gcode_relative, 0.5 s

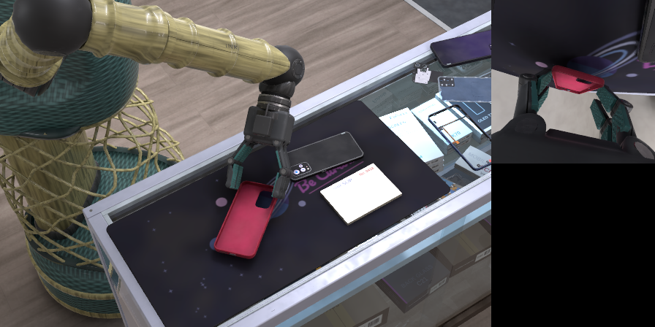R 608 -415 998, -5 -82 -57, 99 -10 6, 79. Camera 865 -1273 2146, -19 61 -77, 97 24 -6

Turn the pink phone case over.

G91 G1 X0.5 Y-25.7 Z43.8 A6.3 B-29.1 C-14.6 S72.8
